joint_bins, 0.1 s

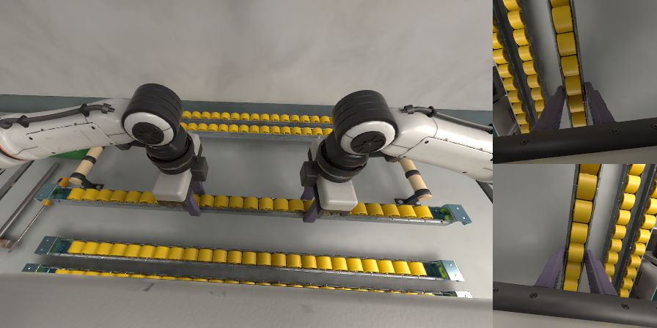R joints 68 39 -74 128 79 -102 -4, 328 -130 100, -1 0 -100, -100 1 1, 40. L joints 71 40 -76 128 79 -100 -5, 330 129 100, -1 0 -100, 100 -1 -1, 40. Torso joints 384. Base. Head 3 54. Camera 143 4 523, 58 3 -81, 5 -100 0

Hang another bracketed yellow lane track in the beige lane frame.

131 124 129 111 128 128 115 0 131 124 130 111 129 128 115 0 128 128 128 128 128 128
